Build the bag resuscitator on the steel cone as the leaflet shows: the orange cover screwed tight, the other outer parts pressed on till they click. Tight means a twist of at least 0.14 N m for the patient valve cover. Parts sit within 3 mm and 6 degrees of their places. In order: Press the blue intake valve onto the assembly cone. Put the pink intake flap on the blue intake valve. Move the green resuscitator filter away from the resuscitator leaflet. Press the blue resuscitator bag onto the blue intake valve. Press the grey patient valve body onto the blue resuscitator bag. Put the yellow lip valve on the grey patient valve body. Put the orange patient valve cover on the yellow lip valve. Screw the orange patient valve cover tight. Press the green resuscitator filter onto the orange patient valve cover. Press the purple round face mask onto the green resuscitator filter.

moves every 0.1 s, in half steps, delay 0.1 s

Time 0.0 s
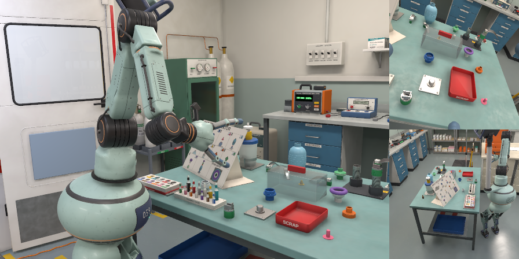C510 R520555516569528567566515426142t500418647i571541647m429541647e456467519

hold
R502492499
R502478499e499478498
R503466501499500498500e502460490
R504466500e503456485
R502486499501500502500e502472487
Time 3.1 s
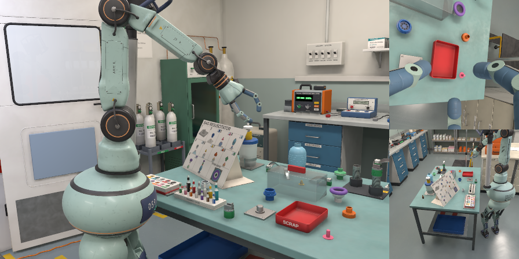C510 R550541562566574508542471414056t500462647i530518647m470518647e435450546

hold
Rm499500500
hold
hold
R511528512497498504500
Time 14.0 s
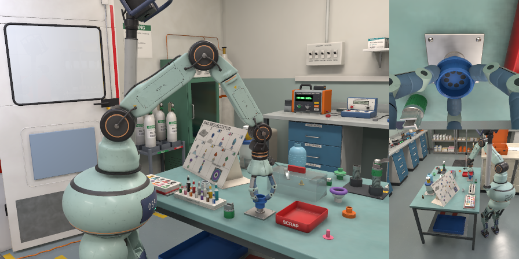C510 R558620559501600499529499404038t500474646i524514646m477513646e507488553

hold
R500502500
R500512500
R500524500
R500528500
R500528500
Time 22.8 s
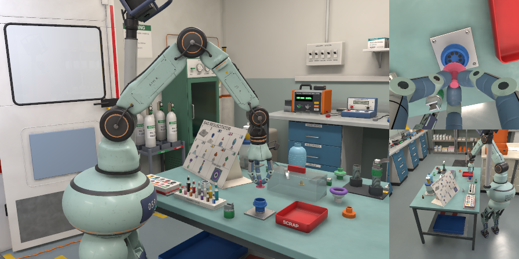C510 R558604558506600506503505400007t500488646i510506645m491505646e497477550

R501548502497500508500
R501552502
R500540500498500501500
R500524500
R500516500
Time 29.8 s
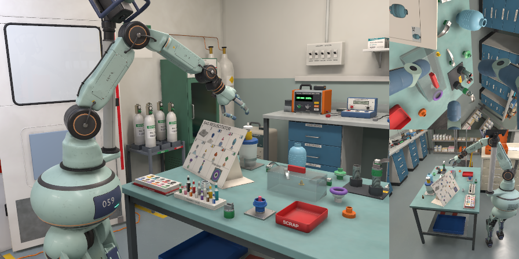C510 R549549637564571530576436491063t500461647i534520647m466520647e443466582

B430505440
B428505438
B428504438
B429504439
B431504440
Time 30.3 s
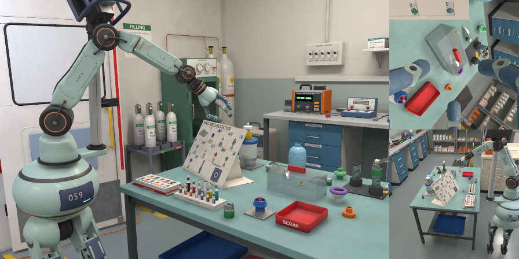C510 R530549622569571514572435474063t500461647i534520647m466520647e415466592

B432505441
B436504445
B440504448
B445503452
B450502457
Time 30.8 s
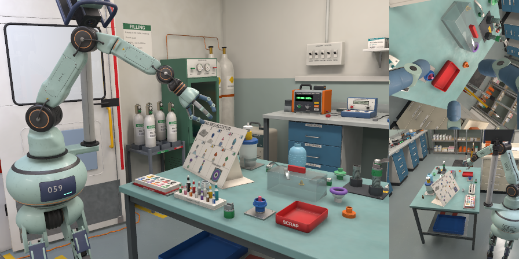C510 R511548612571571500565435459063t500461647i534520647m466520647e391466607

B456502462
B463501467
B470501474
B477501481
B485500487
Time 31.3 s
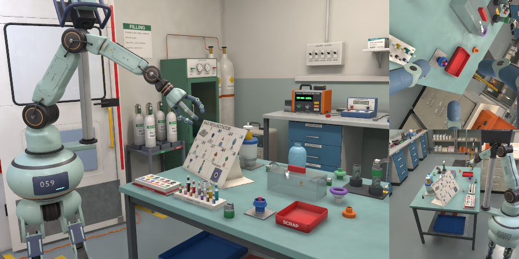C510 R499548608570571491559435452063t500461647i534520647m466520647e378466619

R502502499
hold
hold
hold
hold
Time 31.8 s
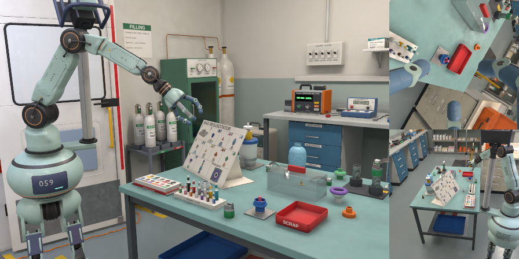C510 R497549607570571490558435451063t500461647i534520647m466520647e376466621

hold
hold
hold
hold
B498501499
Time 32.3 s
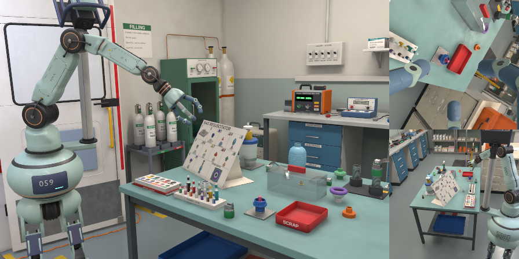C510 R497549607570571490558435451063t500461647i534520647m466520647e376466621

B495503497
B492505495
B490507494
B487509492
B484510490
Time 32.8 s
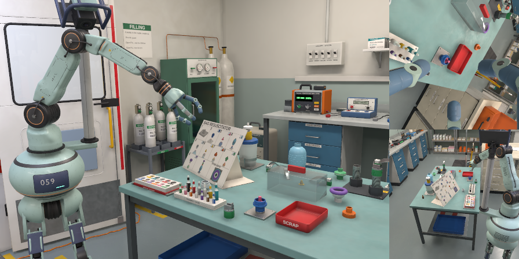C510 R497549609570571489558435450063t500461647i534520647m466520647e376466624

B481512488
B478514487
B475516486
B473518484
B471520482
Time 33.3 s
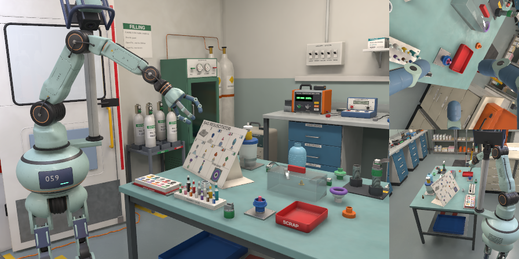C510 R497549614569571485555435447063t500461647i534520647m466520647e377466635

B468521480
B465523478
B463524477
B460526476
B458527475
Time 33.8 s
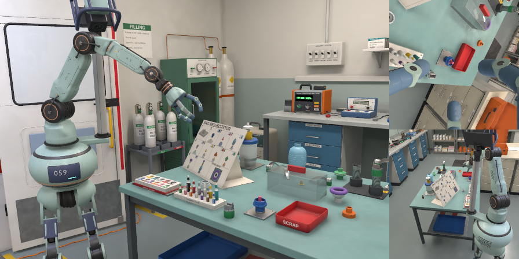C510 R497549623568571480551435443063t500461647i534520647m466520647e379466652

B456529473
B455531472
B453532471
B450533470
B448535468
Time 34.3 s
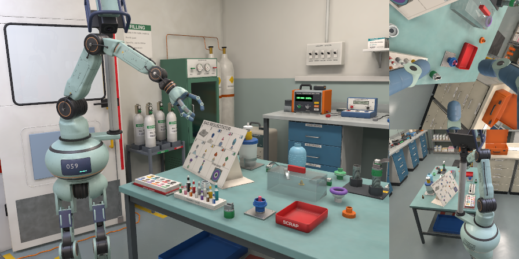C510 R499549634565571473544435438063t500461647i534520647m466520647e384466675

B448535468
B446536467
B445537466
B443539464
B441540464
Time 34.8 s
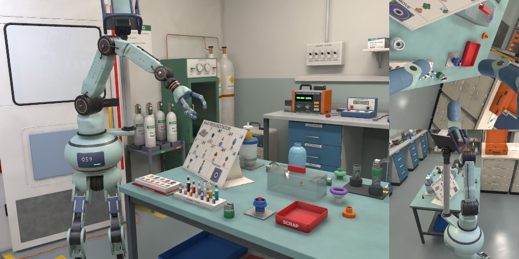C510 R502549647561571465536435433063t500461647i534520647m466520647e393466702

B440541463
B439542463
B439541463
B438542462
B437543461
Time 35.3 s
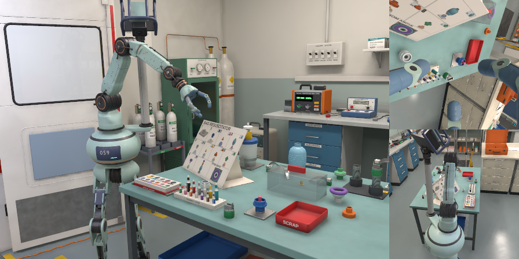C510 R509549662556571457527435428063t500461647i534520647m466520647e408466731

B438543461
B437543461
B436543461
B437543461
B437543461
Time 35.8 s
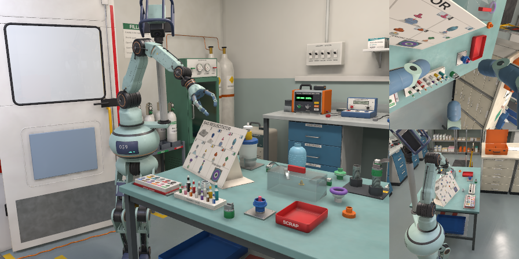C510 R517549676549571449516435425063t500461647i534520647m466520647e428466759

B436544460
B437543461
B437543461
B438542462
B438542462
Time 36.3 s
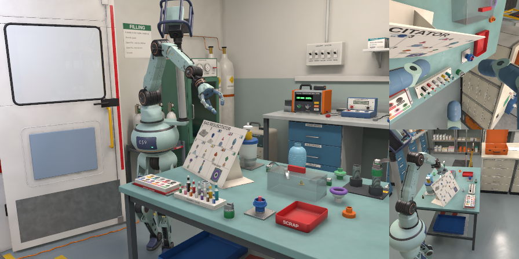C510 R527549688541571442504435424063t500461647i534520647m466520647e451466783

B440541463
B440541463
B441540464
B443539465
B444538465
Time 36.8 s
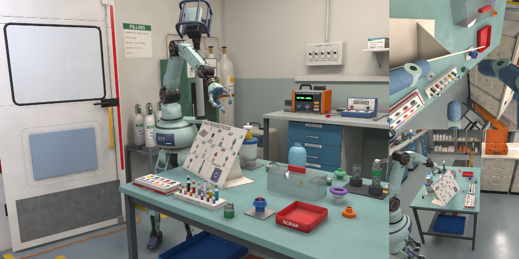C510 R539549699532571437494435424063t500461647i534520647m466520647e477466803

B444537465
B446536467
B447536468
B450534469
B452532470
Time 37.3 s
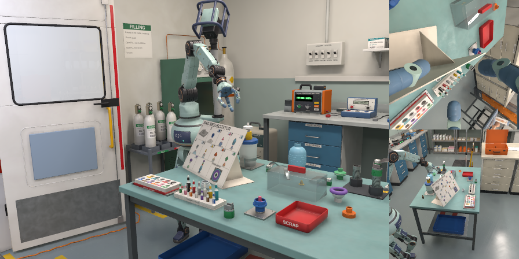C510 R550549706524571434484435425063t500461647i534520647m466520647e502466818

B453531471
B456530473
B458528474
B460526476
B462525477
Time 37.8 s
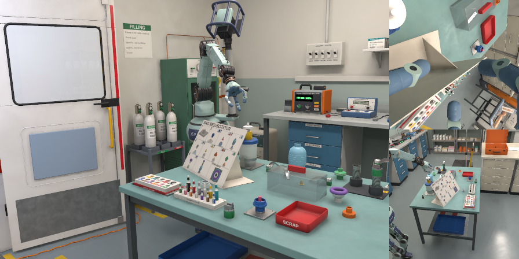C510 R560549711517571432477435427063t500461647i534520647m466520647e524466828

B464524478
B466522479
B469520481
B472518483
B474517484
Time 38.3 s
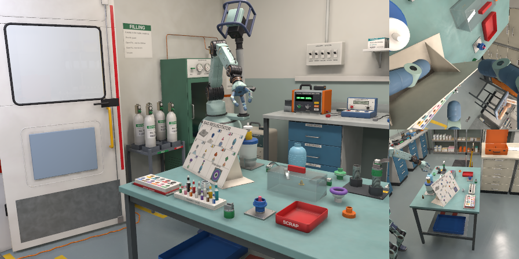C510 R568549715512571430471435429063t500461647i534520647m466520647e542466834

B477515486
B480513488
B483511490
B485510491
B488508493
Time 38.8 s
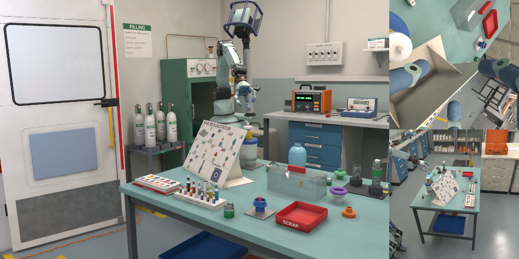C510 R573549717508571430468435431063t500461647i534520647m466520647e553466837

B491506494
B494504496
B497502498
hold
hold
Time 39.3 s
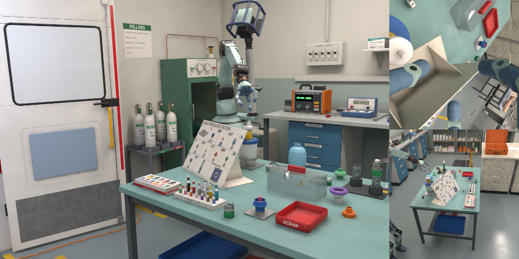C510 R574549717507571430467435431063t500461647i534520647m466520647e558466838

hold
B499503500
B497507501
B496511503
B495515504
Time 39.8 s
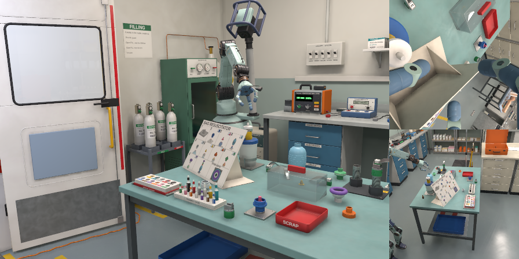C510 R576549716507571430467435431063t500461647i534520647m466520647e559466837

B494520504
B492524505
B491527506
B490530507
B489533507
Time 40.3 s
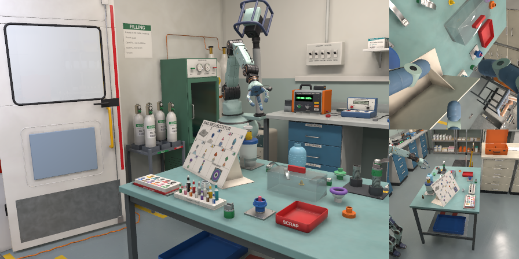C510 R591549710509571430468435431063t500461647i534520647m466520647e570466832

B488535507
B488537508
B487538508
B487538508
B487537508
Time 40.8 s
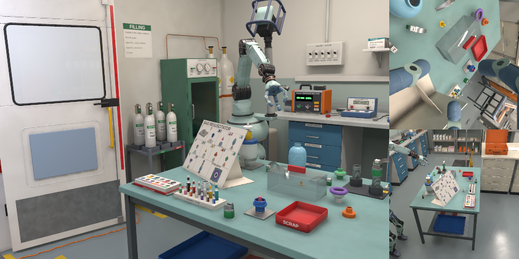C510 R614549702511571430470435430063t500461647i534520647m466520647e589466823

B488537508
B488535508
B489533508
B489531507
B491528506
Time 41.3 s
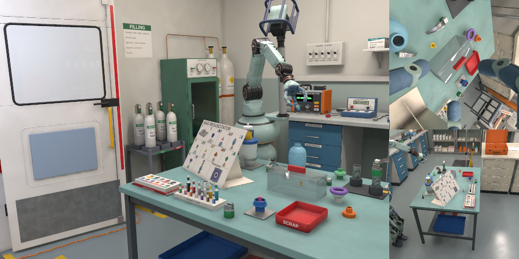C510 R637549694513571431472435429063t500461647i534520647m466520647e610466814

B492525505
B493521505
B494517504
B496512503
B498508501
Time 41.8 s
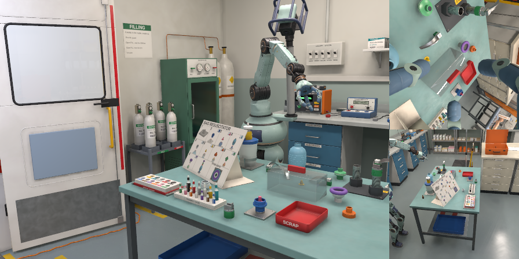C510 R652549689514571431474435428063t500461647i534520647m466520647e623466809

hold
hold
hold
hold
hold
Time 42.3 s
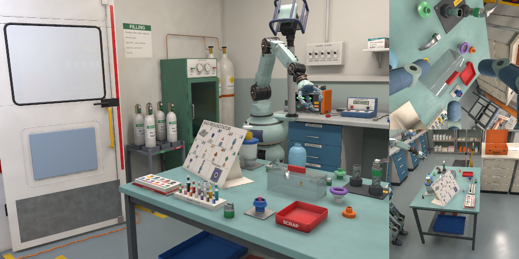C510 R653549689514571431474435428063t500461647i534520647m466520647e625466808

hold
hold
hold
B502502499
B508506494
B513511490
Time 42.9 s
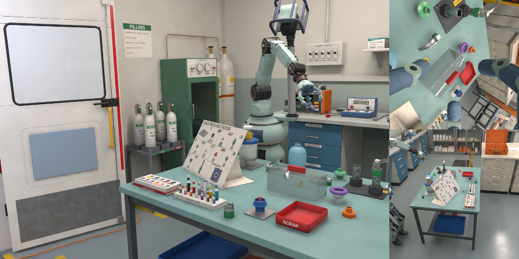C510 R653548688514571431473435429063t500461647i534520647m466520647e625466807

B513511491
hold
hold
hold
hold
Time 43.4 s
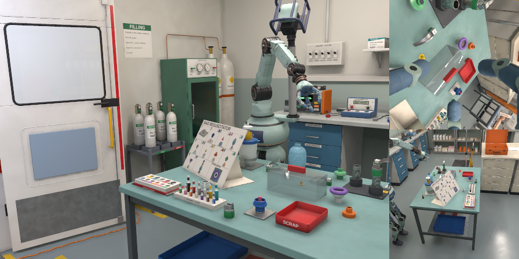C510 R649549682513571431472435429063t500461647i534520647m466520647e623466801

hold
hold
hold
hold
hold
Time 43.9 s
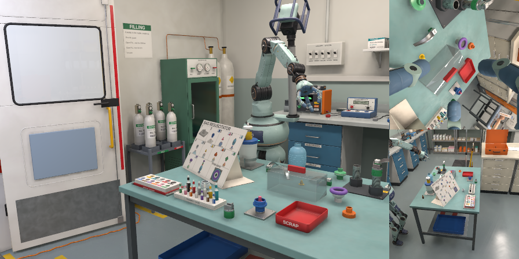C510 R649549682512571431472435429063t500461647i534520647m466520647e623466802

hold
R519524488498486517500
R538548478495470534500
R549558469493460547500
R551554469493452556500
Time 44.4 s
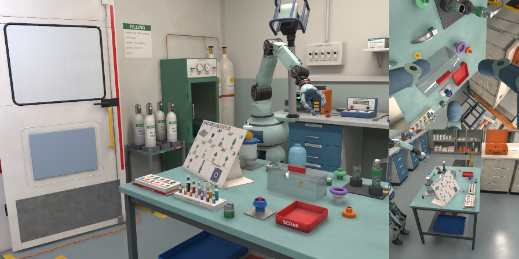C510 R654555679511571431493431428063t500461647i534520647m466520647e626469798

R548546470493450560500
R543540475493448560500
R538542478495448559500
R531544481495450559500
R524546485495450559500
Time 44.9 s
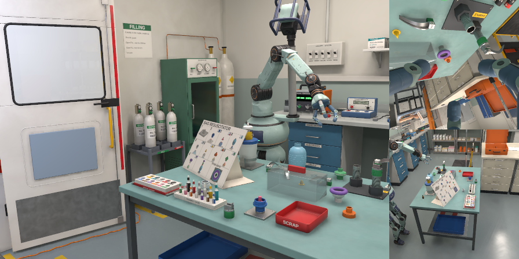C510 R666568672504571430562443446063t500461647i534520647m466520647e635480787

R520548487498448560500
R517548489500450561500
R516548492499450559500
R514550493499450559500
R514552493500450561500
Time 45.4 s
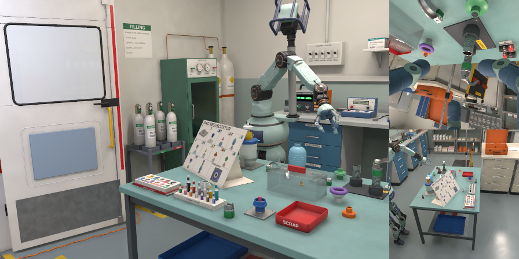C510 R671581669498570429599490487063t500461647i534520647m466520647e642490781

R514552493502450560500
R514552493505450561500
R512552493505450561500
R511554492505452561500
R513560491505450561500
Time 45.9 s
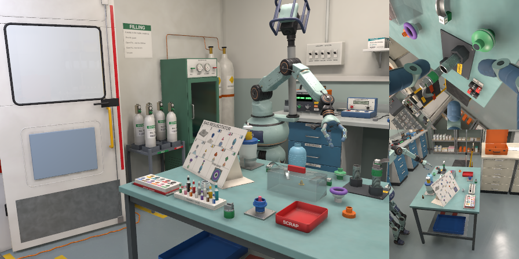C510 R674595667491569428583545533063t500461647i534520647m466520647e648501776

R514564493507450560500
R514570493508452559500
R514576493507454557500
R512570493506464546500
R507556496505476531500
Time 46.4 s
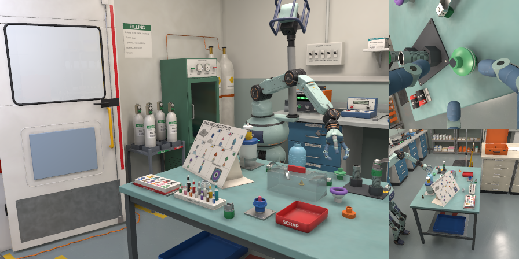C510 R678614665485568428528573563063t500461647i534520647m466520647e654517771

R504532498502486517500
hold
hold
hold
R497512486
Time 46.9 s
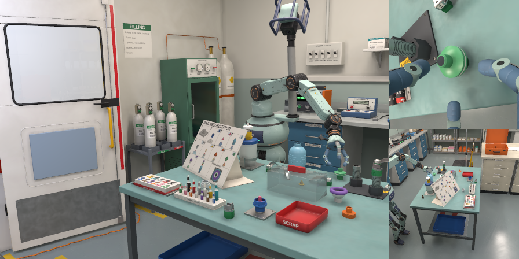C510 R678619664484567427514574565063t500461647i534520647m466520647e656524770

R497522472
R495530469
R497528468
R498526470
R497524472
